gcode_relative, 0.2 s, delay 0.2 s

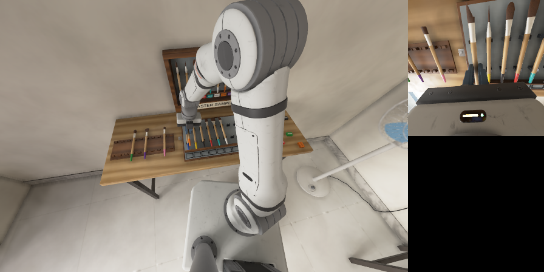R 407 270 69, -3 11 -99, 23 -96 -12, 9. Base. Camera -6 156 655, 55 4 -83, 8 -100 0

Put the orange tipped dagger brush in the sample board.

G91 G1 X12.8 Y-46.4 Z0.3 A0.8 B0.5 C0.0 S0.3
